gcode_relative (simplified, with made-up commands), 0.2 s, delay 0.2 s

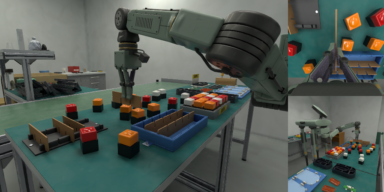R 615 297 127, 1 1 -100, 3 -100 -1, 2. Base. Camera 189 689 241, 65 -73 -21, -74 -67 0

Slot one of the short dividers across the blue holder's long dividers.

G91 G1 X-31.3 Y-33.3 Z-1.1 A0.0 B0.0 C0.0 S0.0
